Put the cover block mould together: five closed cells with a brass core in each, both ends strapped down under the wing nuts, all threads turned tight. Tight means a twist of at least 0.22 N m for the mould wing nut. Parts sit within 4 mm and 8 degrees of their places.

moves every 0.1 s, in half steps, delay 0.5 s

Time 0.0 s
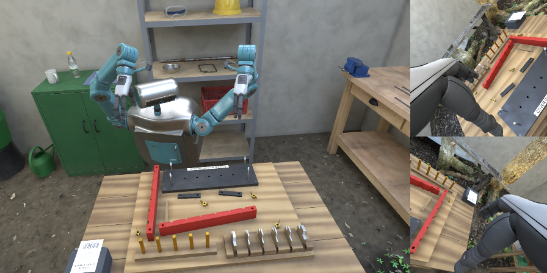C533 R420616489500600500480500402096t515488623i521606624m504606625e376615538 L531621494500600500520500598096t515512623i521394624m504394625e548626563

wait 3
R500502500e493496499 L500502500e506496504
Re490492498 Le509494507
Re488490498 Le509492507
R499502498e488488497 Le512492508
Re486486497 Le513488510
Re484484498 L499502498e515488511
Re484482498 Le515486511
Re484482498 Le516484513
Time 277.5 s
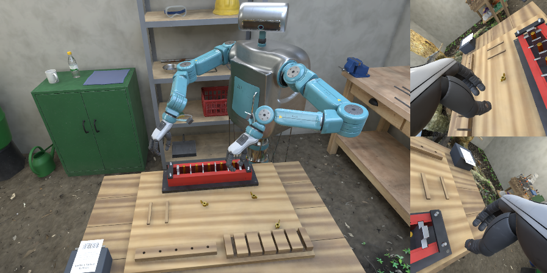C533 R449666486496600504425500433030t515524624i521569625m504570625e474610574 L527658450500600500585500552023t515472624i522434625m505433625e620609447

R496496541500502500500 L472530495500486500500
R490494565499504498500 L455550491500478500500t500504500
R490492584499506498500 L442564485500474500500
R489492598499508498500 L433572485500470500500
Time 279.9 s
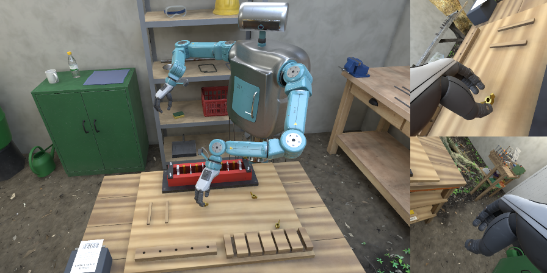C533 R442658568500600500415500448030t515524624i521569625m504570625e465604655 L494695443500600500547500588032t515477624i522430625m504430625e579640457

L502526499t500495500i500505500m500505500
L500516500499500503500t500496500i500505500m500505500
Lt500495500i500505500m500505500
Lt500495500i500505500m500505500
Lt500495500i500505500m500505500
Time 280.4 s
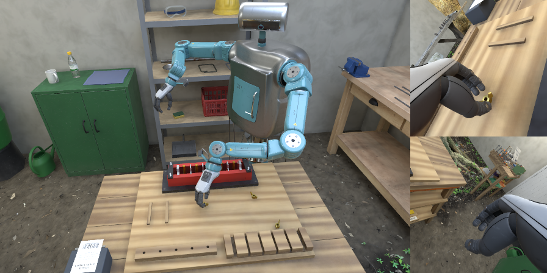C533 R442658568500600500415500448030t515524624i521569625m504570625e465604654 L494698443500600500548500588023t515472625i522434625m505434625e579641458

Lt500500499i500506500m499500500
Lt500495498i499502499m500501499
L500502500t500491497i499503498m500502498
Lt500493498i499501498m500502499
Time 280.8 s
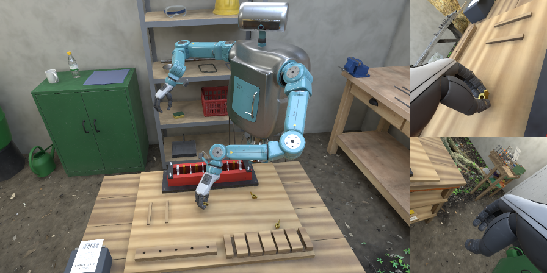C533 R442658568500600500415500448030t515524624i521569625m504570625e465604654 L494701443499600500548501588012t515467625i522440626m505439625e579642459

L500496500i500502499
L498488501
L490476506500504500500t500496499
L477468516500506500500
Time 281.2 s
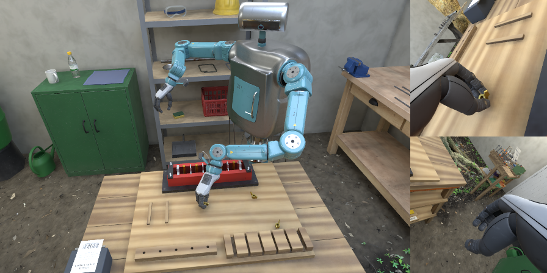C533 R442658568500600500415500448030t515524624i521569625m504570625e465604654 L494701442499600500548501588010t515466624i521442626m504440625e579642459

L455460532500510500500
L437454546500514500500e445486508
L427448553499516498500
L425448553500516500500
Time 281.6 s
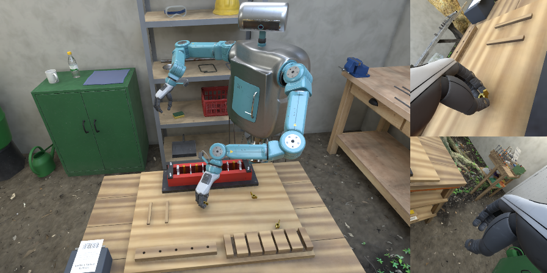C533 R442658568500600500415500448030t515524624i521569625m504570625e465604654 L493699443499600500549501587009t515465624i521442625m504440625e579642458

L425448553502516499500
L425448553500516500500
L427456553500516500500
L431470548500516500500
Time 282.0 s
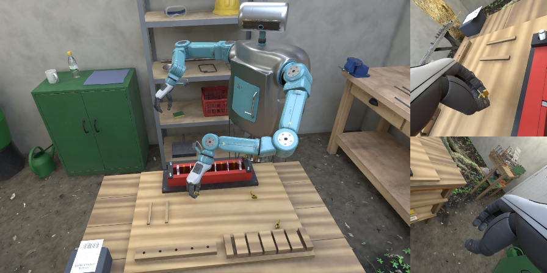C533 R442658568500600500415500448030t515524624i521569625m504570625e465604654 L483691450499600500556501583010t515466624i521442625m504440625e572640459

L448486537500512500500
L466498523501508502500
L483502511
hold
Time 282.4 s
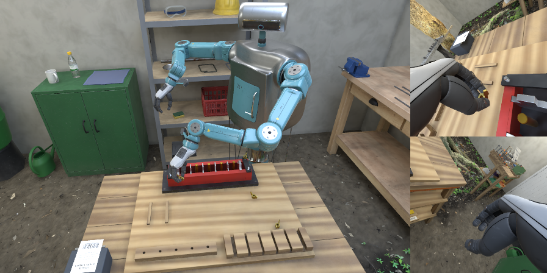C533 R442658568500600500415500448030t515524624i521569625m504570625e465604654 L465679463500600500566500575010t515466624i521442625m504440625e554635466

hold
hold
L500508500
L500516500e500500500
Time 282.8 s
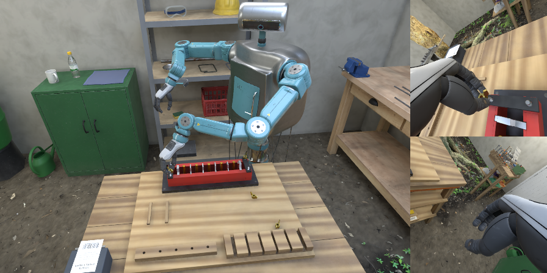C533 R442658568500600500415500448030t515524624i521569625m504570625e465604654 L457677469500600500571500571010t515466624i521442625m504440625e547633471

L500518500
L500512500
L500508500
hold
hold
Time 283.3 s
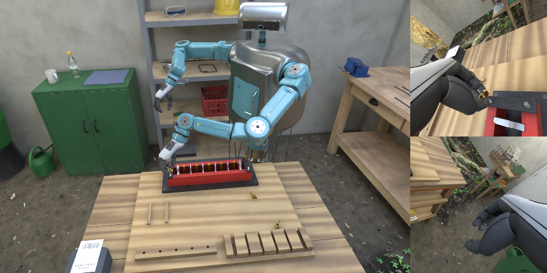C533 R442658568500600500415500448030t515524624i521569625m504570625e465604654 L457678469500600500571500571010t515466624i521442625m504440625e547634472

hold
L500504500
L500508500
L501508502
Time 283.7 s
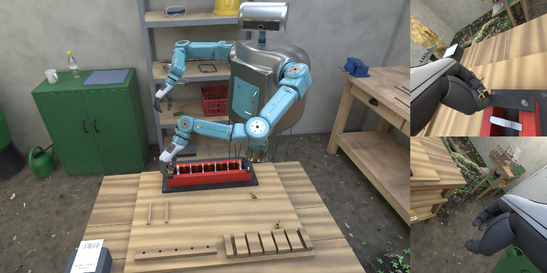C533 R442658568500600500415500448030t515524624i521569625m504570625e465604654 L457681469499600500571500571010t515466624i521442625m504440625e547634472

hold
hold
L502502499t500496499
L502500499t500499500i500501500m500501500
Lt500501500i500499500m500499500
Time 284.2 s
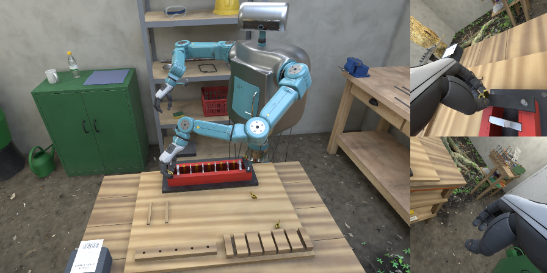C533 R442658568500600500415500448030t515524624i521569625m504570625e465604654 L457682469499600500571500571010t515466624i521442625m504440625e547634472

Lt500502500i500499500m500498500
Lt500502500i500498500m500498500
L500496500t500503500i500497500m500497500
L500478500t500506500i500493500m500495500
L506458498t500508500i500489500m500492500
L536456493500502500500i500492500
L573468487t500504500
L597494483500504500500
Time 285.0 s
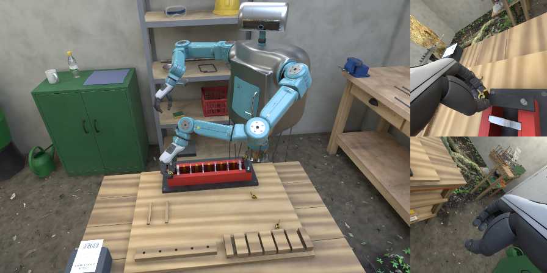C533 R442658568500600500415500448030t515524624i521569625m504570625e465604654 L457682469499600500571500571013t515468624i522440625m504439625e548635472

L605514482e597512446
L607526481499504498500
L607528481
L607530481502504499500
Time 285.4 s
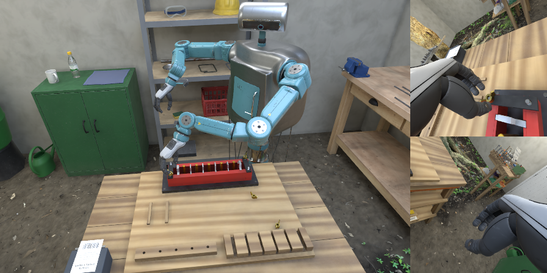C533 R441658568500600500415500448030t515524624i521569625m504570625e465604654 L462674468499600500571500570030t515475624i522430625m504431625e554634466

L607530481502504499500
L605530482502504499500
L605528482499504498500
L605528482499504498500
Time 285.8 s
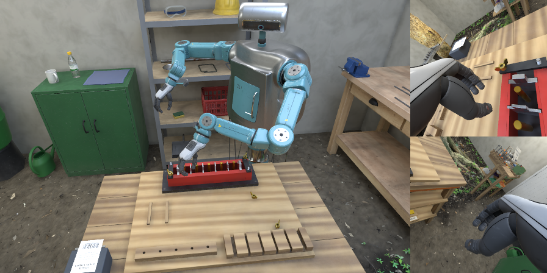C533 R442658568500600500415500448030t515524624i521569625m504570625e465604654 L482676464499600499573501569031t515476624i522430625m504430625e569636457

L605528482500504500500
L605530482502504499500
L604528480
L599528482502504499500
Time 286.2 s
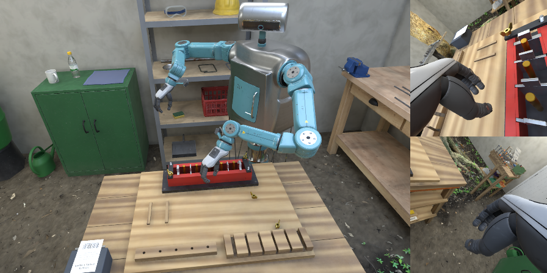C533 R442658568500600500415500448030t515524624i521569625m504570625e465604654 L504682460499600500575501567031t515476624i522430625m504430625e593635452

L589526484
L563524489500502500500
L536520493
L516514497
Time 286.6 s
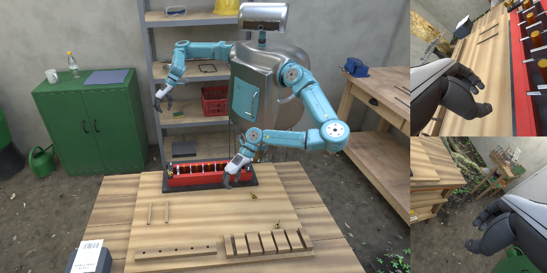C533 R442658568500600500415500448030t515524624i521569625m504570625e465604654 L527688456499600500577501564031t515476624i522430625m504430625e615625450

L506506498499500498500
hold
hold
hold
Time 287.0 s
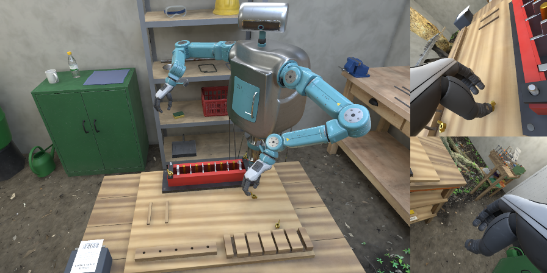C533 R442658568500600500415500448030t515524624i521569625m504570625e465604654 L545694453499600500578501562031t515476624i522430625m504430625e627611451

hold
L498510501t500494500i499505500m500505500
L498522501500502500500
L498528501t500494500i500505500m500505500
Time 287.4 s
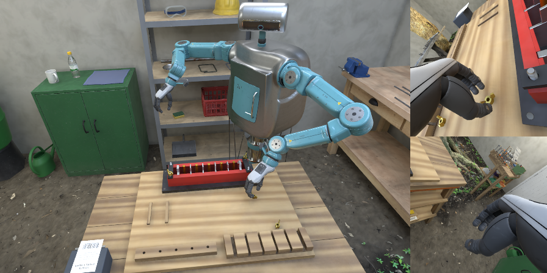C533 R442658568500600500415500448030t515524624i521569625m504570625e465604654 L547696452500600500578500562031t515476624i522430625m504430625e628611451

L500524500500502500500t500495500i500506500m500506500
L500516500t500496500i500505500m500505500
Lt500496500i500506500m500506500
Lt500496500i500506500m500506500
Lt500495500i500506500m500506500
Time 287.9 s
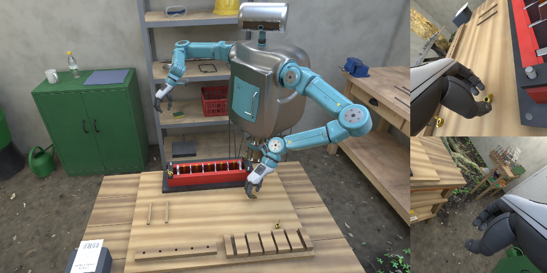C533 R442658568500600500415500448030t515524624i521569625m504570625e465604654 L546698452500600500579500562023t515472624i521434626m504434625e627613451

Lt500501500i500506500m500500499
Lt500495499i500503499m501502499
L500502500t501491497i500503498m501503498
Lt501492498i500501499m500503499
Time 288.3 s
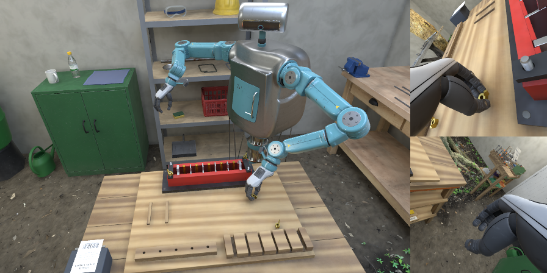C533 R442658568500600500415500448030t515524624i521569625m504570625e465604654 L546701452500600500579500561012t515467625i521440626m504440626e627615451

L500496500
L498488501t500495499i499502499
L485478506i499503499
L468470511500498500500
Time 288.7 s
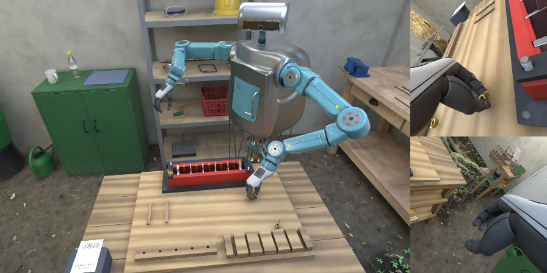C533 R442658568500600500415500448030t515524624i521569625m504570625e465604654 L546701452500600500579500561010t515468625i521444626m504442626e627615451

L439460521
L419456530500498500500e445548493
L408452534500496500500
L404452536500496500500
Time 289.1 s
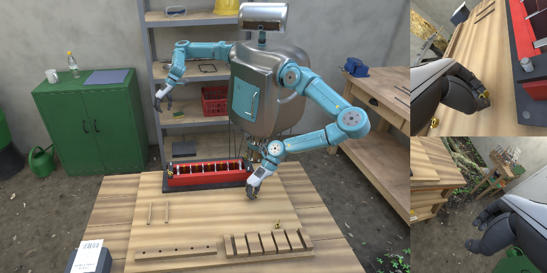C533 R442658568500600500415500448030t515524624i521569625m504570625e465604654 L546700452500600500579500561009t516466625i521443626m503442626e627614451

L403454537500496500500
L403456537500496500500
L401460537500496500500
L399464538
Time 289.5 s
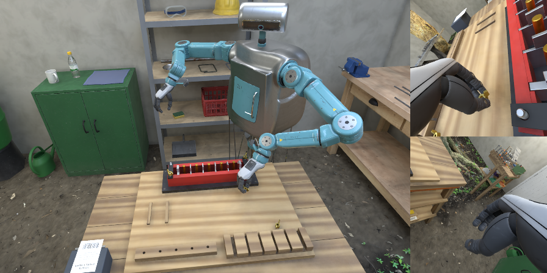C533 R442658568500600500415500448030t515524624i521569625m504570625e465604654 L533691458500600500578500563009t515467625i521443626m503442626e617623450

L399470538498496501500e384520523
L399474538
L397480539501496502500
L395488540501496502500t499494498
